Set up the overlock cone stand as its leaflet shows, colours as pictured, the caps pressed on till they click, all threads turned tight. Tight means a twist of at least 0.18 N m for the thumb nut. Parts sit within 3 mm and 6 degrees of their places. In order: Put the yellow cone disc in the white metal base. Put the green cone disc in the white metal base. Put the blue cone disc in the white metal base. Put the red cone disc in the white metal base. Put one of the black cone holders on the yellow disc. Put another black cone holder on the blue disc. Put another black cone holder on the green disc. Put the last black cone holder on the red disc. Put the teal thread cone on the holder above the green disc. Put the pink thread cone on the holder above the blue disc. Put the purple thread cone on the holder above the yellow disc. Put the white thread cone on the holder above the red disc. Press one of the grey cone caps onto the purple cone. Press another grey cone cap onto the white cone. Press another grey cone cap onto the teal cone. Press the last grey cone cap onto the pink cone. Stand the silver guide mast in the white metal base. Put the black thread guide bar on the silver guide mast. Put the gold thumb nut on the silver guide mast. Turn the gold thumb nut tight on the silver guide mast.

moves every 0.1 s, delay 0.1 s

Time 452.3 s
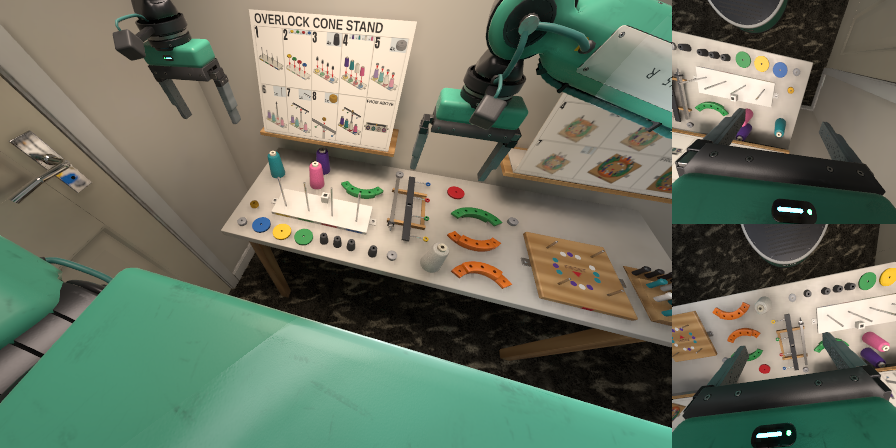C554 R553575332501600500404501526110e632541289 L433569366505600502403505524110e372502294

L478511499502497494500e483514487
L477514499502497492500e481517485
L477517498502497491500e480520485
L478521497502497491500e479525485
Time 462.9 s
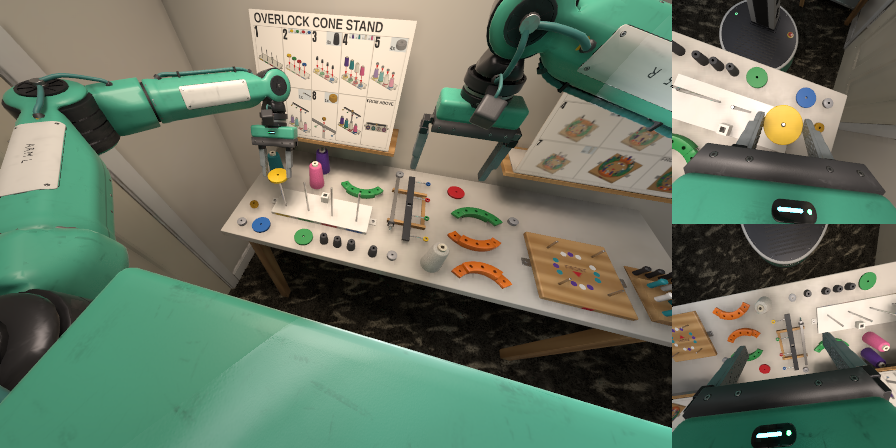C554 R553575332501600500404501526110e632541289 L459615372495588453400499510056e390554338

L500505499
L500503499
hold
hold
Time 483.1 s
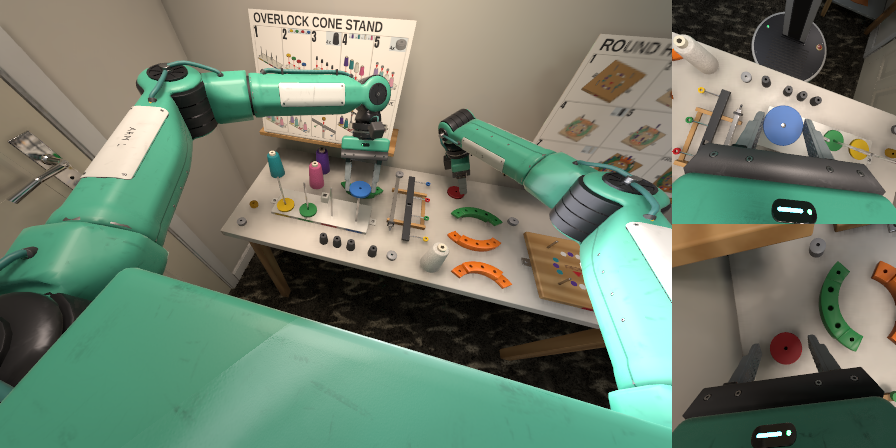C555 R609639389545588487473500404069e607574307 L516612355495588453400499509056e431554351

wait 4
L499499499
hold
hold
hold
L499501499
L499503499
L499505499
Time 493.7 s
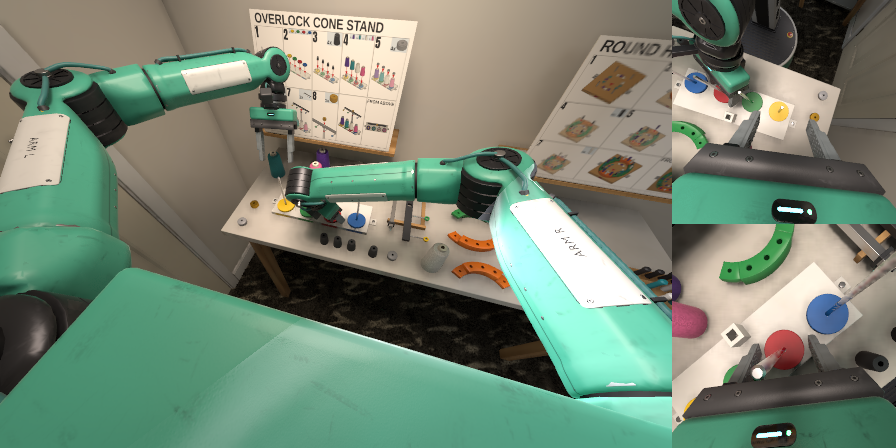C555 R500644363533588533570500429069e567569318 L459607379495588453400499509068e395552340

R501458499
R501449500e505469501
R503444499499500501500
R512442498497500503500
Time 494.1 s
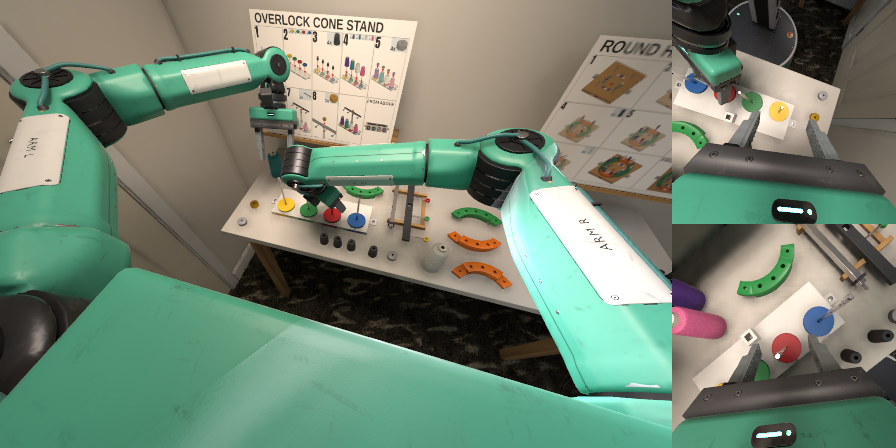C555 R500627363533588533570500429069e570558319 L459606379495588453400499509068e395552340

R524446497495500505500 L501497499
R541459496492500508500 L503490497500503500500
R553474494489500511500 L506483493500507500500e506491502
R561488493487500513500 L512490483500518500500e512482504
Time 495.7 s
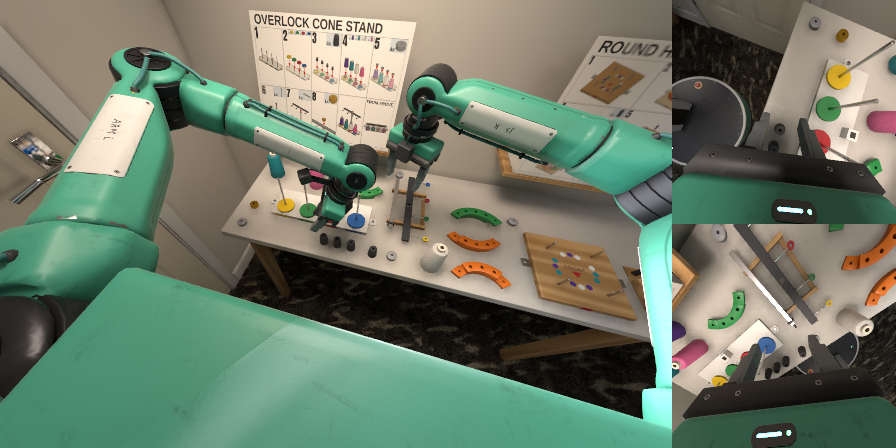C554 R544606359500600500571500429069e617558303 L488630340454588509518499598041e430551351

L506521504
L502511504500501499500
hold
hold
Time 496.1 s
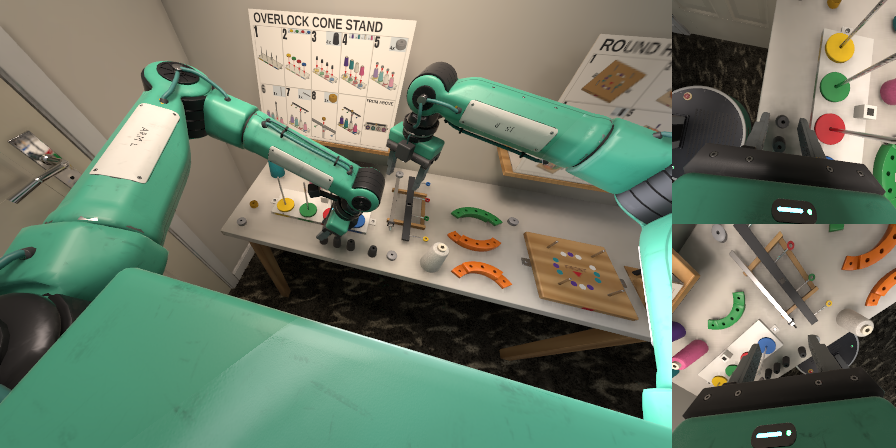C554 R544606359500600499570500429069e618558302 L491637341455588514527499596041e432554352

hold
hold
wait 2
L499499500
hold
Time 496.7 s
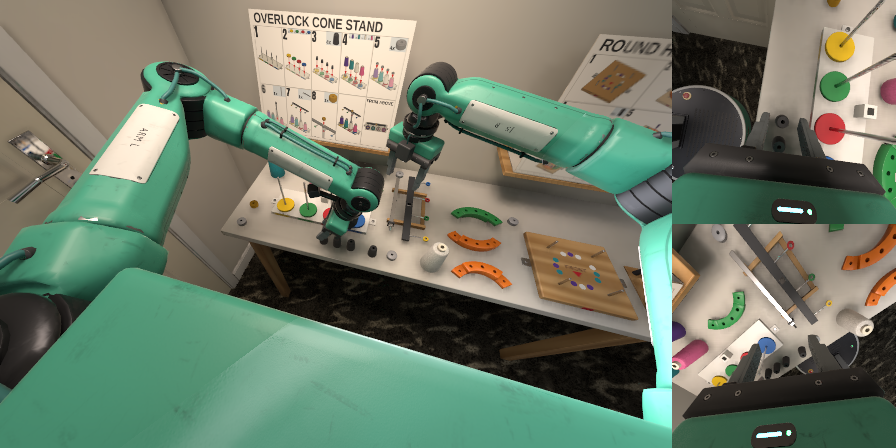C554 R544606359500600500570500429069e618558303 L491637341455588514527499596041e432554352

hold
hold
L500508499
L500516500
L500522500
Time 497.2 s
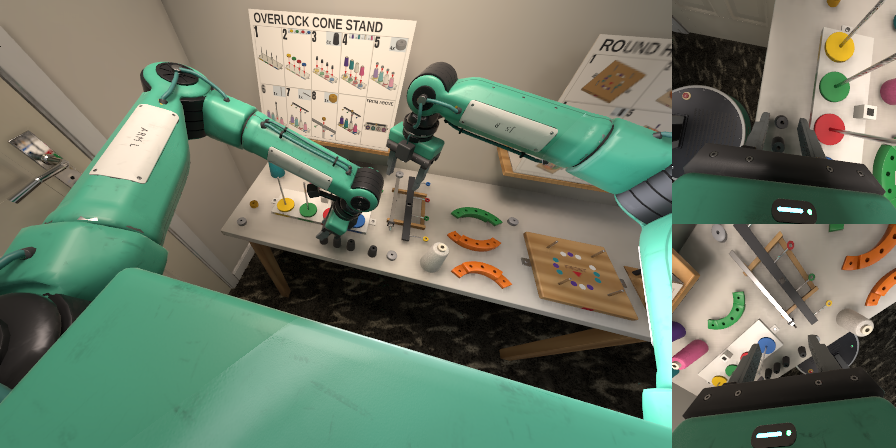C554 R544606359500600500570500429069e618558303 L491639341455588513527499596041e432556352

L500522500
L500517499
L500511499500500500460
L500504499500500500460
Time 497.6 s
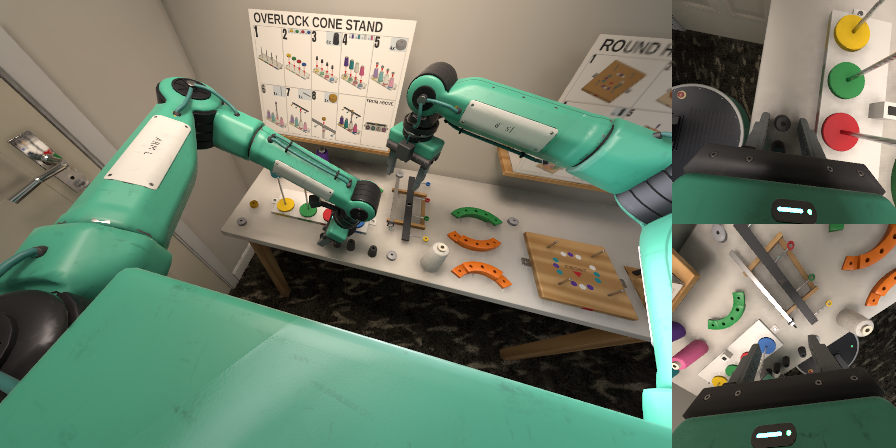C554 R544606359500600500570500429069e618558302 L491648341455588513527499596041e434561352

L500501499500500500466
hold
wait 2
L499490498
Re498501501 L499480496e497487500
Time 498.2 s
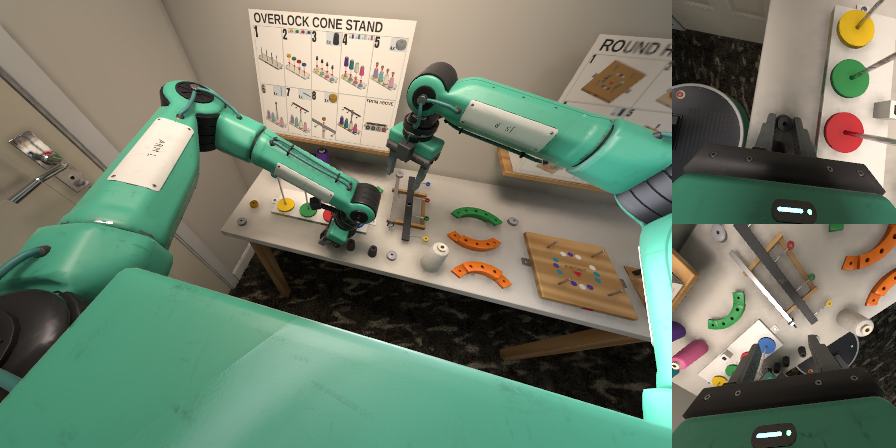C554 R544606359500600500570500429069e618558302 L491648341455588513527499596024e433560352

L496470488500497500500e495481499
L491463482500491500500
L482460493500476500500
L474459511500462501500
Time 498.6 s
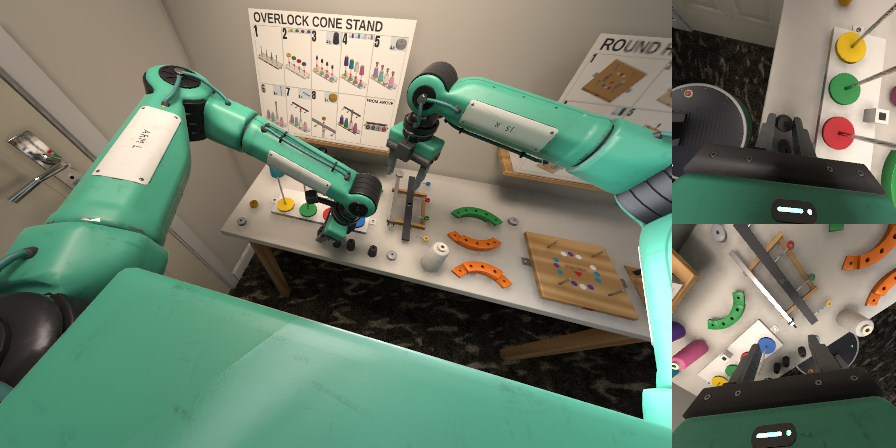C554 R544606359500600500570500429069e617558303 L488635336454588510519499598024e427552351

L469465527499454501500
L470472535500452501500e455489488
L470475538500451501500
L472475539501452501500
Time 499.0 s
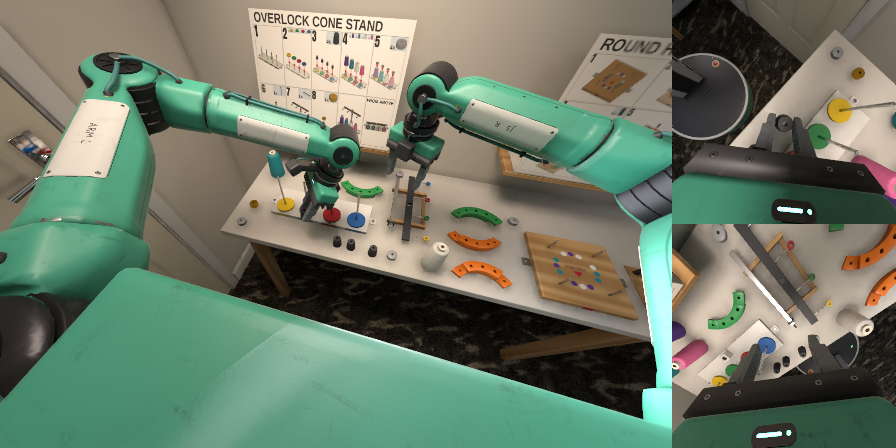C555 R544606359500600499570500429069e618558302 L476622348458588479454500589024e409548346

L472476538501453500500
L472476538501454500500e470496486
L474478534500459500500e477494488
L479482528500466501500
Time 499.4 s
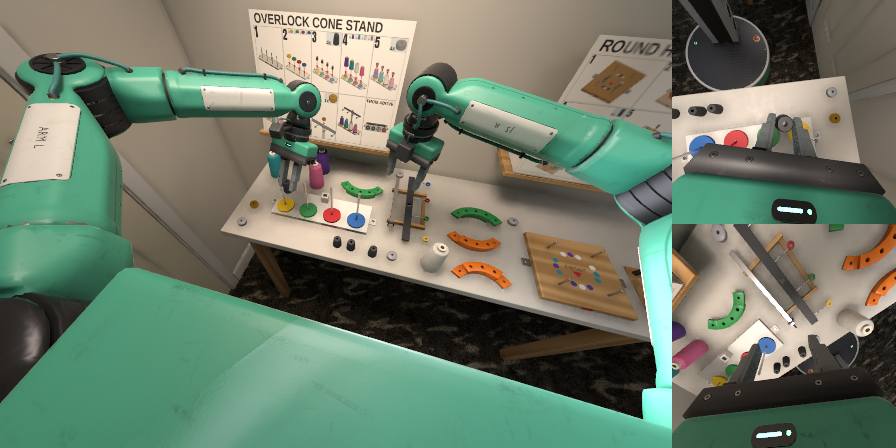C554 R544606359500600500570500429069e618558302 L464612365481588457408500539024e395546339

L487492518500477501500
L493499511501486500500
L497503504501494500500
L499502500
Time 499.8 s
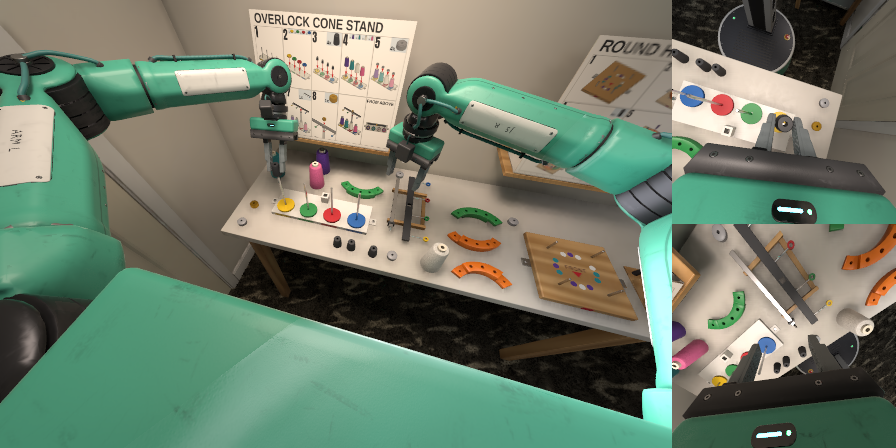C554 R544606359500600499570500429069e618558302 L459610372495588453401500510024e391547337

L501501498
L501501498500500500500
L501500499
hold
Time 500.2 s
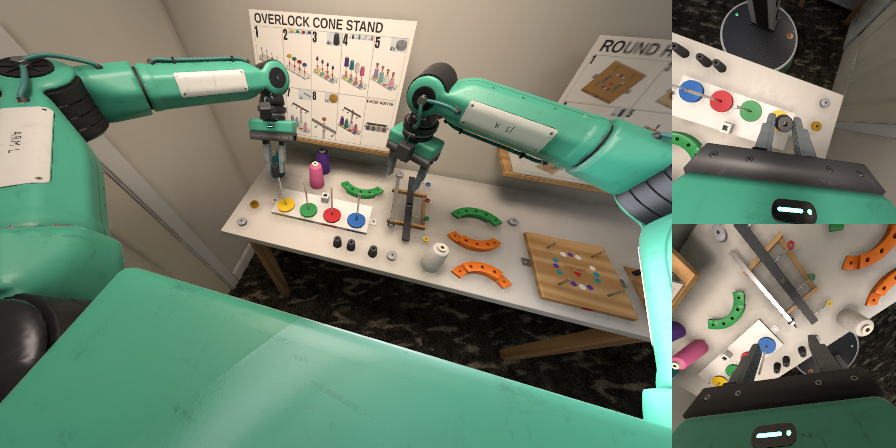C554 R544606359500600500570500429069e618558302 L458611372495588453400499509024e391547338

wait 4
L501499498
hold
hold
hold
L501500499
L502502498
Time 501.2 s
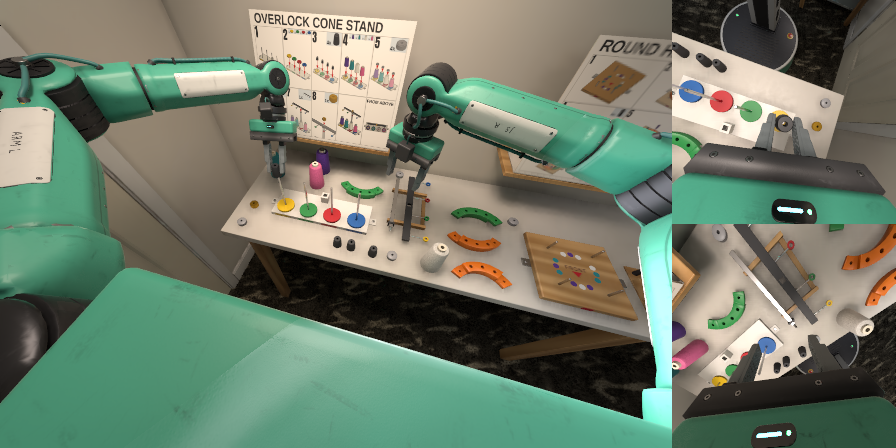C554 R544606359500600500570500429069e618558302 L459611372495588453400500509024e391547338

L502504498
L501505498
L500505499
L500504499
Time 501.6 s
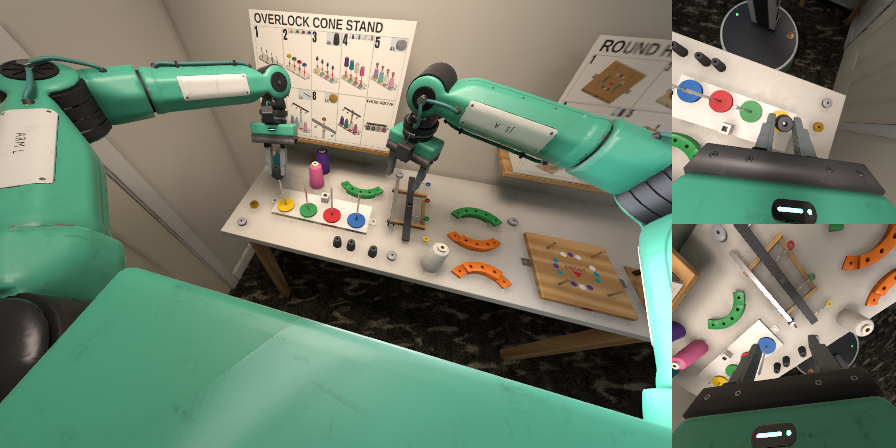C554 R544606359500600499570500429069e618558302 L459613372495588453400499510024e392548338

L501504499
L501505499
L501506498
hold
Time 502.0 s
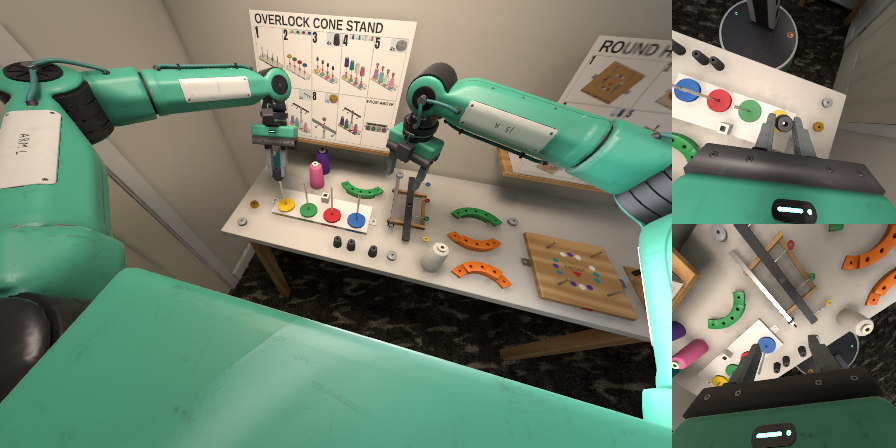C554 R544606359500600500570500429069e618558303 L459615372495588453400499510024e392549338

L501495499
hold
hold
hold
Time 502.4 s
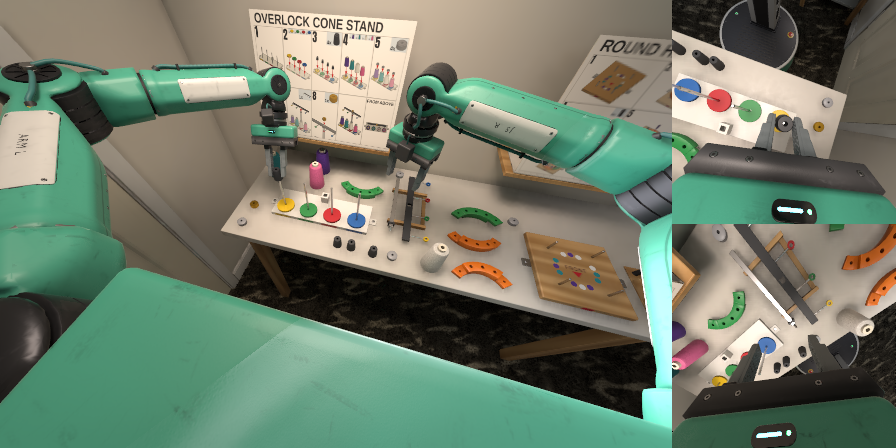C554 R544606359500600500571500429069e618558302 L459614372495588453400499509024e392549338

L502499499
hold
L502496498
L502490498
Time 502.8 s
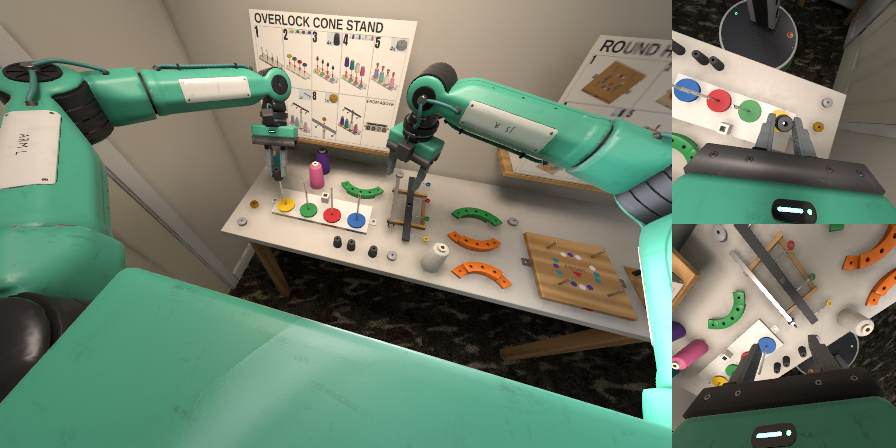C555 R544606359500600499570500429069e618558302 L459614372495588453400499510024e392549338

L502487499500499499500
hold
hold
hold
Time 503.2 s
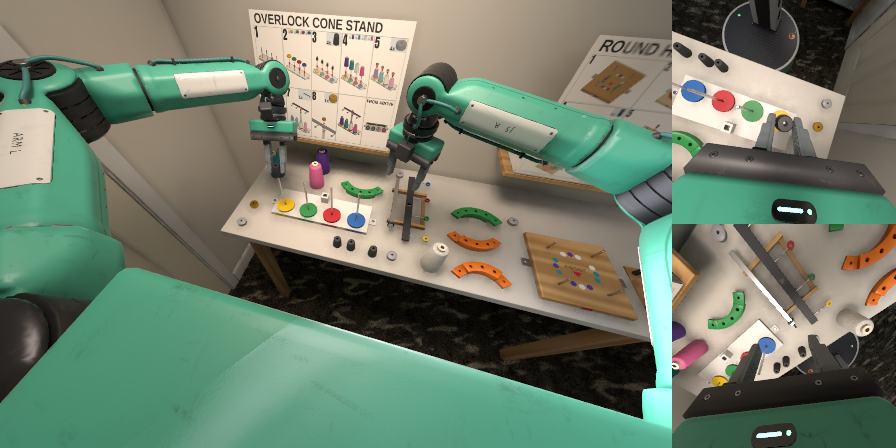C554 R544606359500600500570500429069e618558302 L459611372496588453400500509024e391548338

hold
hold
L500500498
L500502498
L499504499
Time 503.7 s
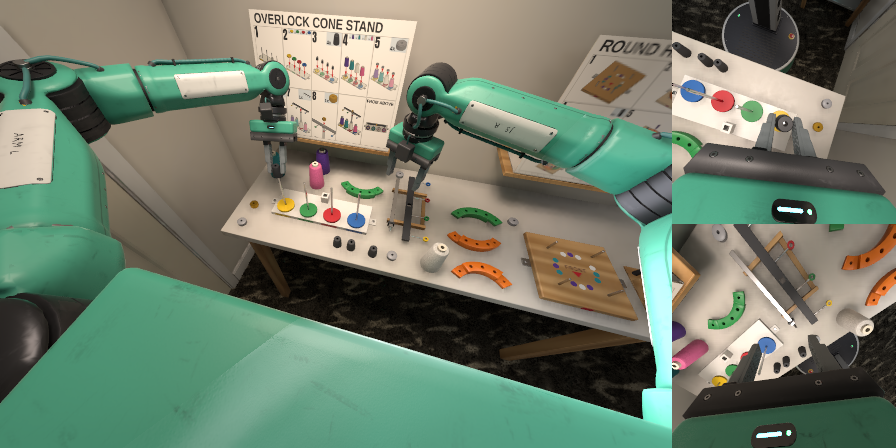C554 R544606359500600500570500429069e618558302 L459611372496588453400500509024e391548338

L500505499
L500505499
L501504498
L501504499
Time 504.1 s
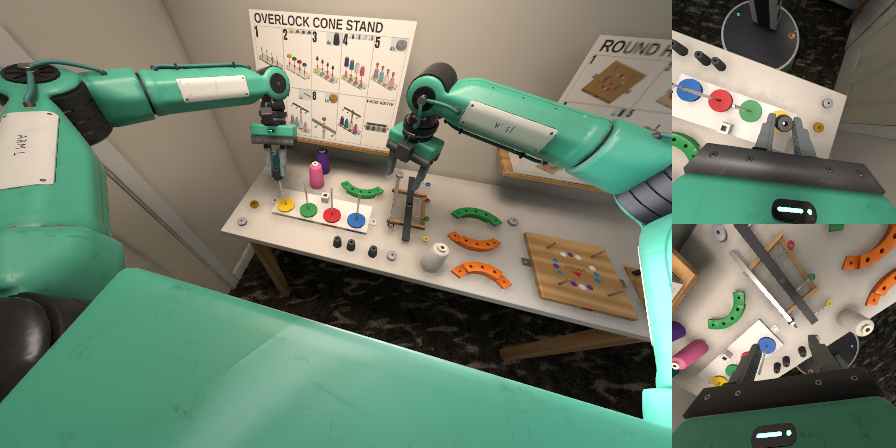C554 R544606359500600499570500429069e618558302 L459614372496588453400500509024e391549338

L501505499
L501505498
L501502498
hold
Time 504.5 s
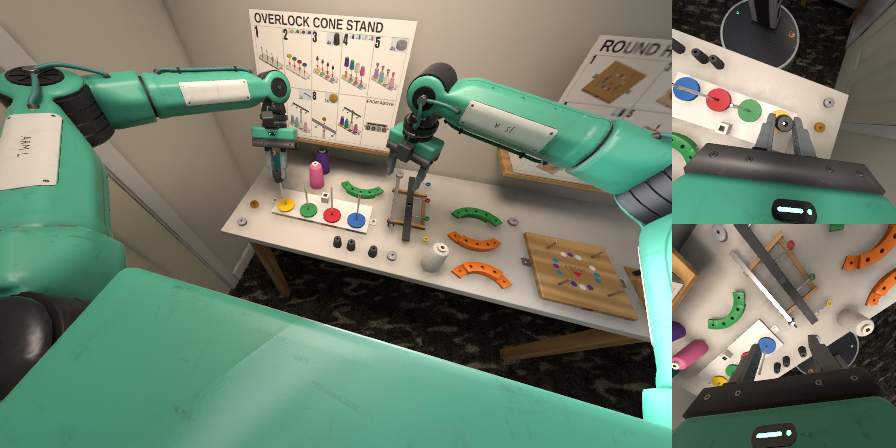C555 R544606359500600499570500429069e618558302 L459616372496588453400500509024e391550338

hold
R498503494502497499500 L501509499
R495508488504493497500 L501520498
R491515481506488494500 L501532498e507511505
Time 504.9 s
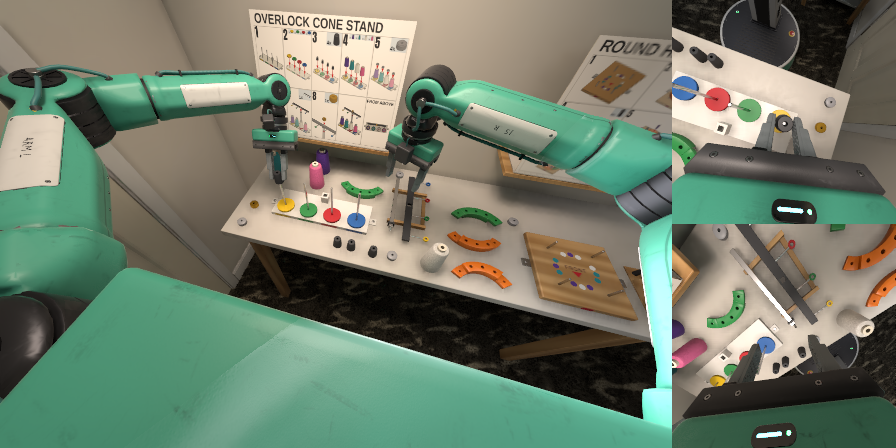C554 R543608357502600502574500432069e618558302 L459620372496588453400500509024e392552338

R488520476509484493500 L501538498
R484527468512479492500 L501541498
R481531464515476492473 L501539498
R479533461516475493500 L501532498
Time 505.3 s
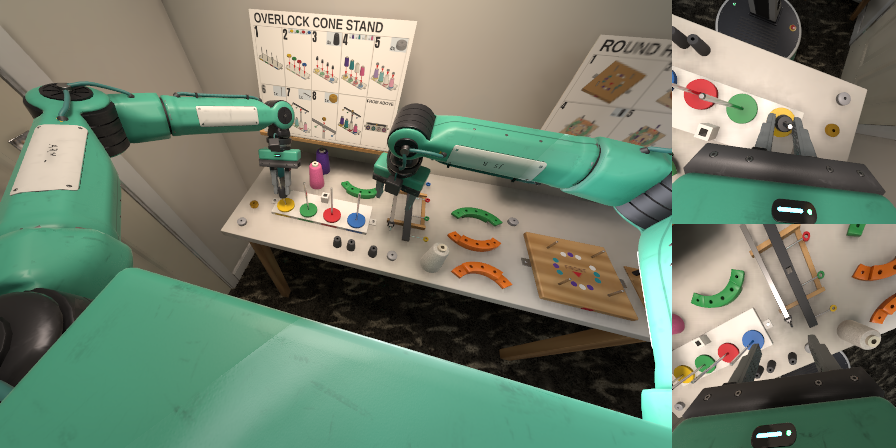C555 R537619345510597521590500456059e618561302 L459636372496588453400500509024e394559340

R481532462516475494500 L501522498
R483528466515478496500 L501511498
R486525472512482498500 L501505498500500500517
R492521483507489499500e497510501
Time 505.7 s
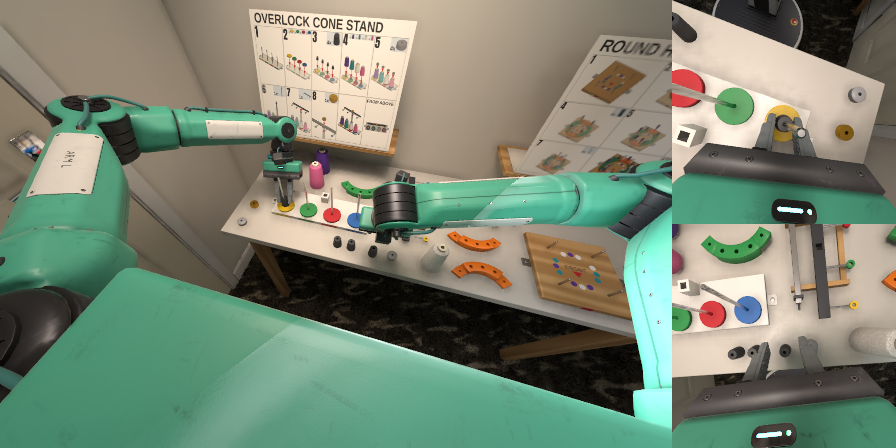C554 R529631332506590544599500486042e617567303 L459643372496588453400500509039e395562341

R497517492503496500500
R499509498 L500498500
R500503498500500500500
hold
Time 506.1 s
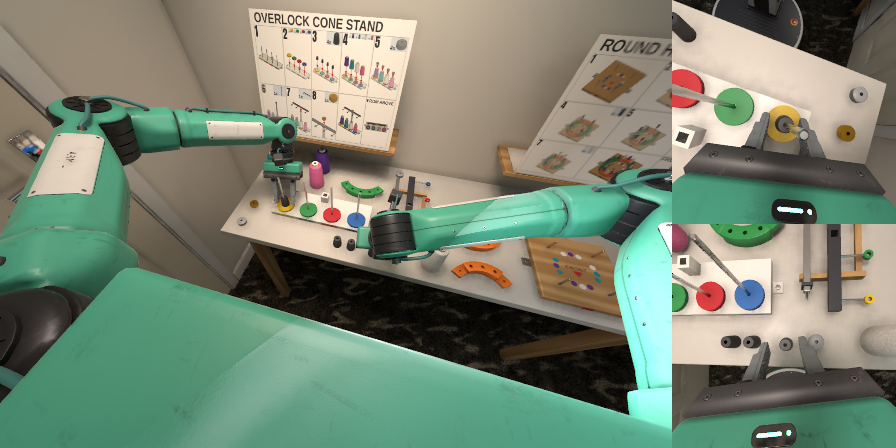C554 R528636330505589546600500490042e616569303 L459643372496588453400500509041e395562340

hold
hold
R500508499
R500516499
R500522498
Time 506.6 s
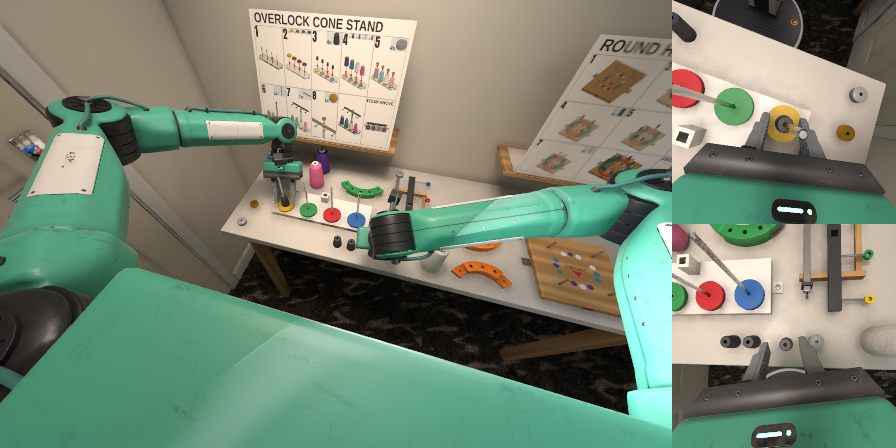C554 R528638330505589546600500490042e616571303 L459643372496588453400500509041e395562341

R500522499
R500518499
R500511499500500500460
R501504499500500500460
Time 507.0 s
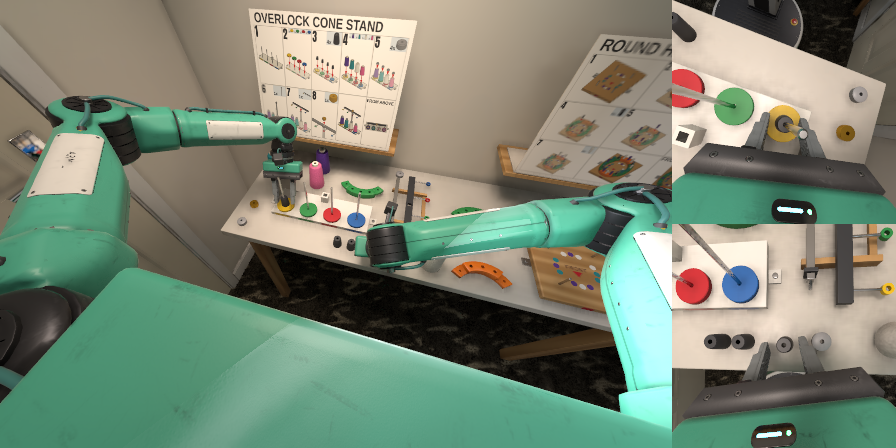C554 R528646330505589546600500490042e615577303 L459643372496588453400500509041e395562340

R501501498500500500465
hold
hold
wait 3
R501490499e502493500 L501491499e502494502
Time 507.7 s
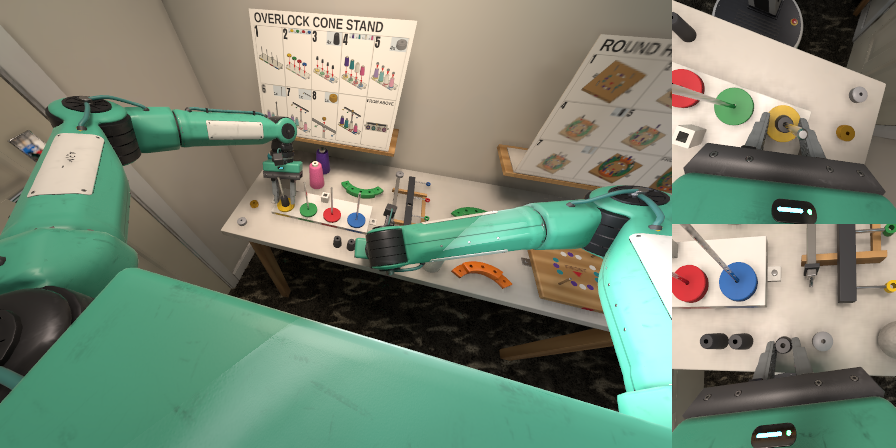C554 R528647330505589546600499490023e615577303 L459643372496588453400500509041e395562341

R500479500e503486501 L501482501
R499466502e503478502 L501471506
R498457506e502472503 L502463511
R495448514e500468504 L502453514
